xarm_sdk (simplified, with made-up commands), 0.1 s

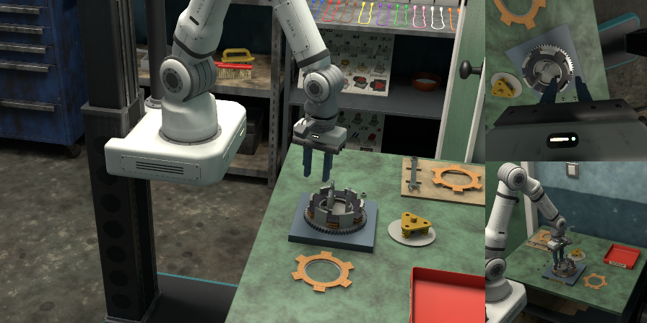R 414 -155 128, -1 0 -100, -96 27 1, 35. Base. Camera 555 -1464 890, -20 85 -49, 97 24 1
arm.set_servo_cartesian([414.2, -154.7, 128.0, 179.7, -0.2, -105.6])
arm.set_gripper_position(272)
base.move(0.0, 0.0, 0.0)

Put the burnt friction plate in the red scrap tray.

arm.set_servo_cartesian([412.8, -149.8, 101.9, 179.7, -0.2, -104.5])
base.move(-0.2, 0.0, 0.0)
